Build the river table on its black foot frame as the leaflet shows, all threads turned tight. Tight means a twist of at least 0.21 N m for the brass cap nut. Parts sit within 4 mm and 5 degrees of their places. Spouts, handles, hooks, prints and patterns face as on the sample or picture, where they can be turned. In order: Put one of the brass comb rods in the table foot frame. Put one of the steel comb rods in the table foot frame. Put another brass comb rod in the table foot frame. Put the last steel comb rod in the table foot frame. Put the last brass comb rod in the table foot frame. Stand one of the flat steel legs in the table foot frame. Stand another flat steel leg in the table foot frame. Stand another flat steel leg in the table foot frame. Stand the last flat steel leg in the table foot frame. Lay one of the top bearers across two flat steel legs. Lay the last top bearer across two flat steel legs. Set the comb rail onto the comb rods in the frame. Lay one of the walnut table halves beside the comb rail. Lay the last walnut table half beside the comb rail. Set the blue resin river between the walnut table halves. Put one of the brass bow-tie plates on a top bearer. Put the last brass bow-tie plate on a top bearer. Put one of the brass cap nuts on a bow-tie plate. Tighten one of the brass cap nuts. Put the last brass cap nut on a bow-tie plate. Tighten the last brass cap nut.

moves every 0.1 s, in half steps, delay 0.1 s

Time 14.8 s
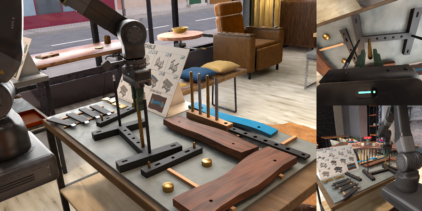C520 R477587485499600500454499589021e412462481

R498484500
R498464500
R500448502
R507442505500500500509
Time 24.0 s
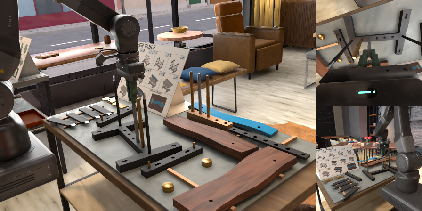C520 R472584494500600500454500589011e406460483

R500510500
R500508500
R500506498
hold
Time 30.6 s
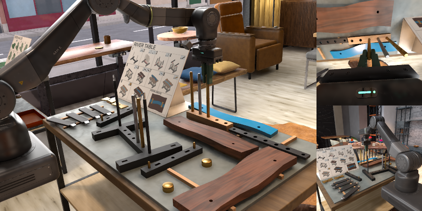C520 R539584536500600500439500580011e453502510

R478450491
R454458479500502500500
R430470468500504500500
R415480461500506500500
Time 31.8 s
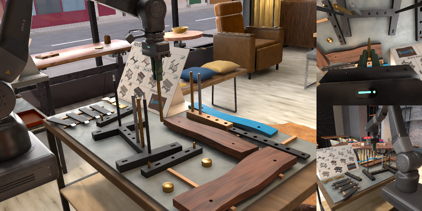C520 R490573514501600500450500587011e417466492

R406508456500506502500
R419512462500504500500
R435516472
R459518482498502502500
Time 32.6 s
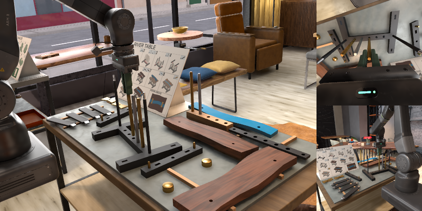C520 R467579503500600500455500589011e401459485

hold
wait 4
R500498500
hold
hold
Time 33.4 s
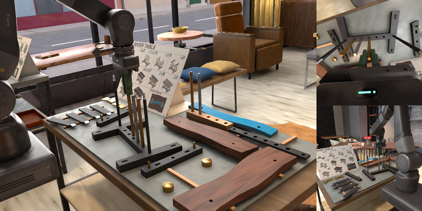C520 R468580503500600500455500589011e401459485

hold
R498500498
R498504498
R496508499
R496510499
R498508498
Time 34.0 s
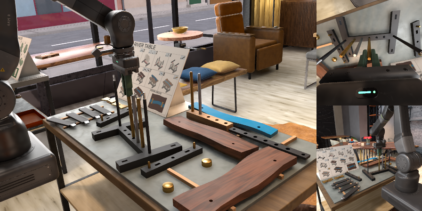C520 R467581503500600500455500589011e402459485

R500508500
R498508500
R498510500
R500510500
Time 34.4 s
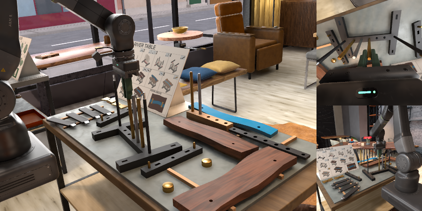C520 R467584503500600500455500589011e404460486

R500508500
R500508500500500502500
R500508500
R500506500
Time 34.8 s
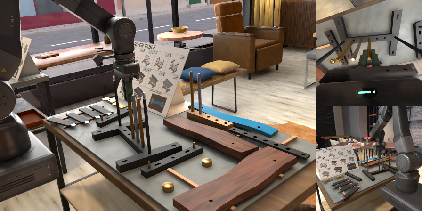C520 R468586503499600500455499589011e406461487

hold
hold
R498498500
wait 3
R500500500500500500510
hold
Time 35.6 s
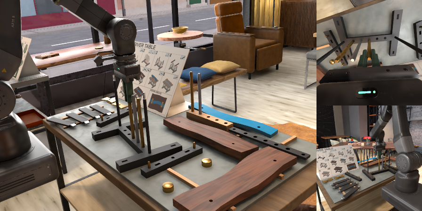C520 R468586503499600500455500589011e406461487

hold
R498500498
hold
hold
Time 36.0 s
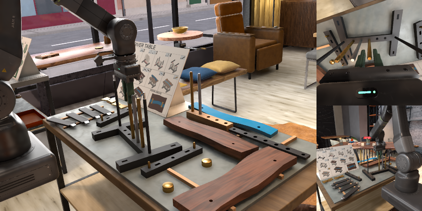C520 R468587503499600500455500589021e406461488

hold
hold
hold
hold
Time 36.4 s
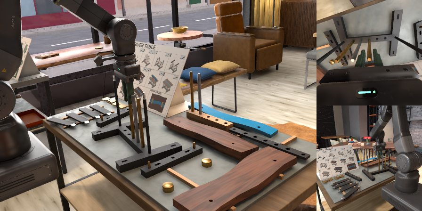C520 R468587503499600500455500589021e406461487

hold
R498484500
R498466500
R500450500
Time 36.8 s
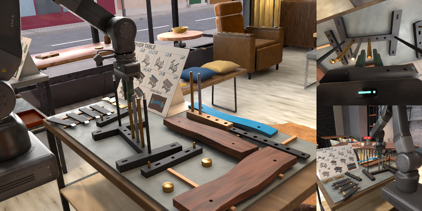C520 R468583503499600500455500589021e404460486

R505444503500500500509
R521452515
R541466528500498500500
R563476541500496500500
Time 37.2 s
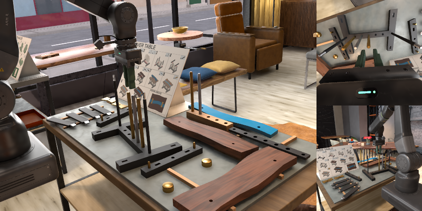C520 R473573506499600500454500589031e402459485

R577480551500494500500
R581486554500492500500
R582490556500492500500
R584490556500492498500
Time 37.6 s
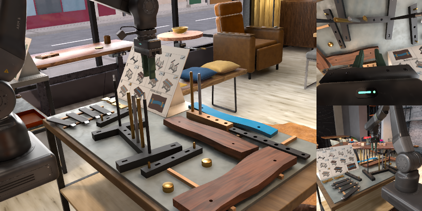C520 R488570517499600500450500587030e411463491

R583492554502492498500
R583494554502492498500
R583496554500492498500
R581498554500492500500
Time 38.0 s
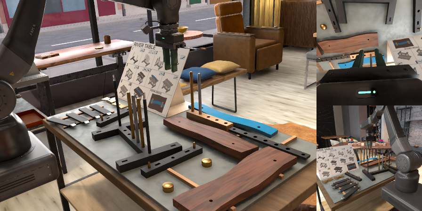C520 R507568529500600500445500583030e425472499

R581502554502492500500
R577506551502494498500
R568510546
R550514535500498498500
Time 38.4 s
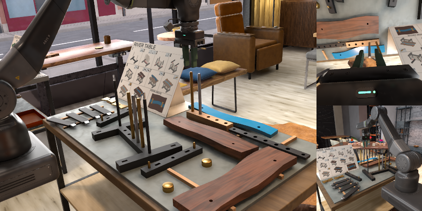C520 R527570542500600500440500580030e442490510

R532518521
R514516510
R505512503
R500506500
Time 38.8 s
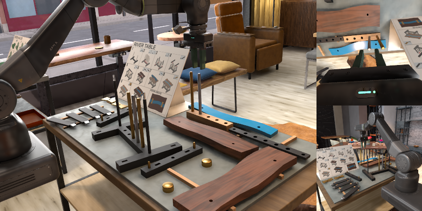C520 R532574545500600500440500580030e447496513

R498502498
hold
hold
R496514499
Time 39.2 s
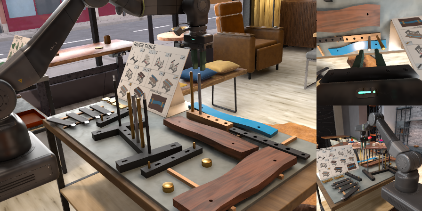C520 R532574545500600500440500580030e447496513

R496532499
R498544500
R498548500
R498538500
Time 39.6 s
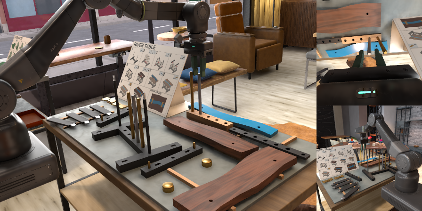C520 R532582545500600500440500580030e447498514

R498522500
R498508498
hold
hold
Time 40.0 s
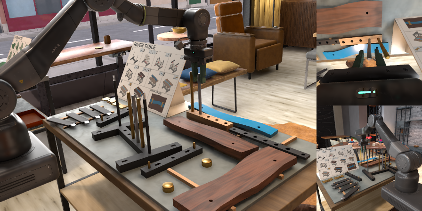C520 R532587545500600500440500580030e449499514

R498498500502500500470
hold
hold
hold
hold
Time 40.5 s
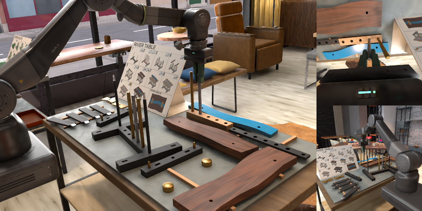C520 R532587545500600500440500580012e449499514

hold
R498482498
R496466499
R491452495
R478450491
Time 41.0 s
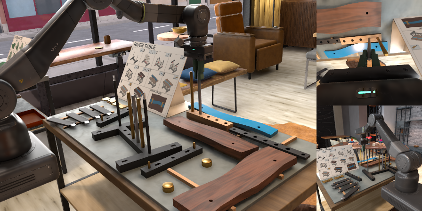C520 R531581545500600501440500580011e447497513

R456458479
R434470468500502500500
R419480460500506500500
R408486458498508500500
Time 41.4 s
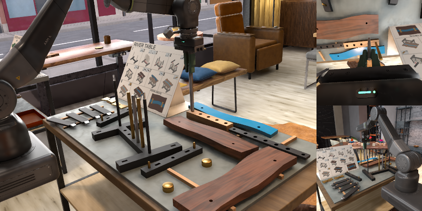C520 R521575539500600501441500581011e440487509

R406490456498508502500
R406492456500508502500
R406494454500508500500
R404496454500508500500
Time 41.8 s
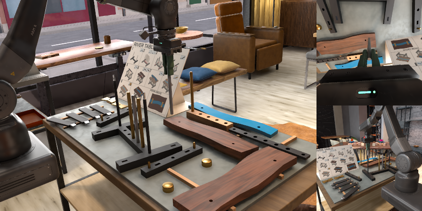C520 R498573529500600500447500585011e421470499

R406498456500508500500
R406500456498508502500
R406502456498508502500
R410506457500506500500
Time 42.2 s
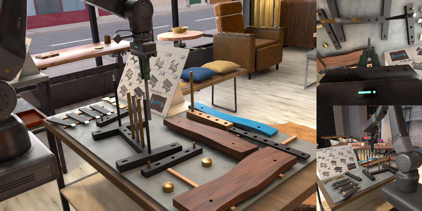C520 R477574519500600500452500588011e406462491

R423512461500504500500
R438518469500504502500
R461520482
R480518491
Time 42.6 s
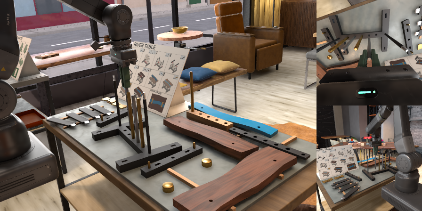C520 R464577513500600500455500589011e399459487

R493512497
R498508498
R498504500
hold
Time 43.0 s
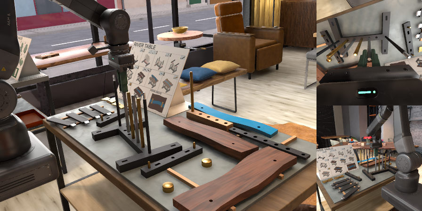C520 R463580512499600500455500589011e399459487

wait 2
R500500498
R500504498
R500506500
R500508500
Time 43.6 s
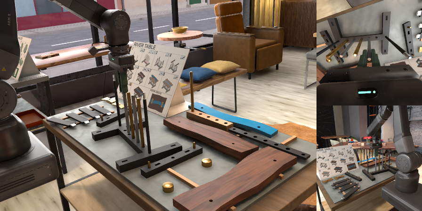C520 R463581512500600500455500589011e400459488

R498508498
R498508498
R498508500
R498510500
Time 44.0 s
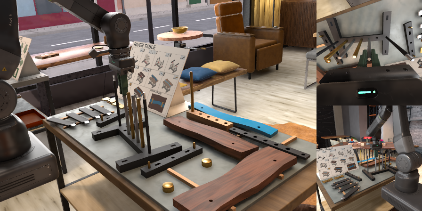C520 R463583512500600500455500589011e401459488

R498510500
R498510498
R498508498
R498508500
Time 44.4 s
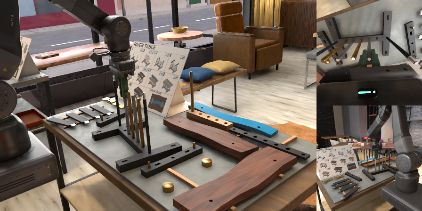C520 R463585512500600500455500589011e403460490

R498506500
hold
hold
R498500498500500500510
hold
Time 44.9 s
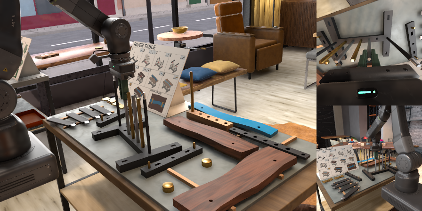C520 R463587512500600500455500589011e403460490

hold
hold
hold
hold
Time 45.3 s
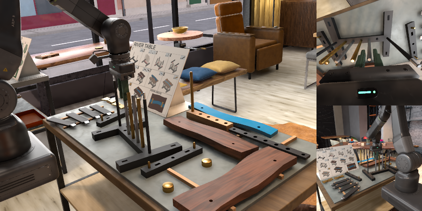C520 R463587512500600500455500589021e404460490

R500484500
R500466500
R500450500
R505444503500500500509
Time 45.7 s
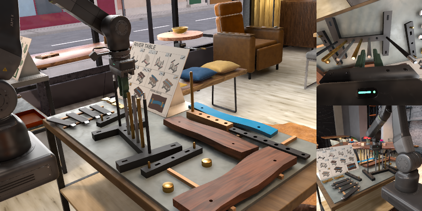C520 R463582512500600500455500589021e400459488

R521450515
R539464528500498500500
R559476541500496500500
R575480549500494500500
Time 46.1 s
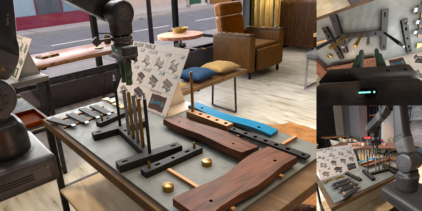C520 R468573515500600500454500589030e399459487

R581486554500492500500
R581488554502492500500
R581490554502492498500
R581492554500492498500
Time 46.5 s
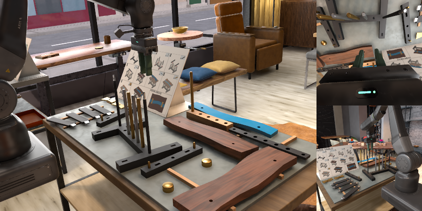C520 R488569528499600500449499586030e415466498

R582496556500492500500
R582496556502492500500
R581498554502492498500
R579500552500492498500
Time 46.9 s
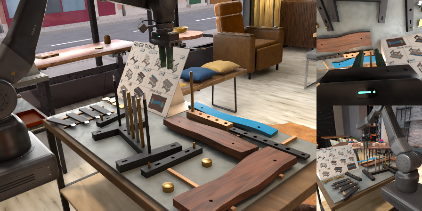C520 R504568539499600500444499583030e426475505

R575506551500494498500
R566510546502496498500
R548514533
R529518520500498500500
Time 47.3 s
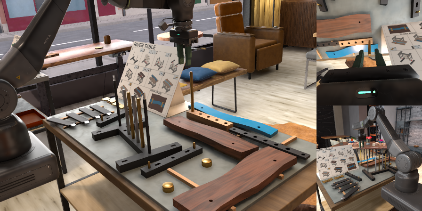C520 R522570552500600500440500580030e440491515

R514518510
R505514503
hold
R498500498
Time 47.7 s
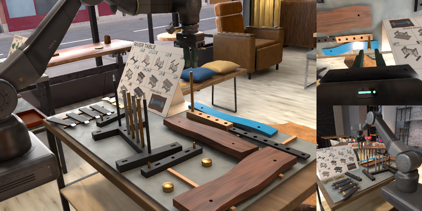C520 R525574554500600500439500580030e443495517

hold
hold
R498516498
R496534499
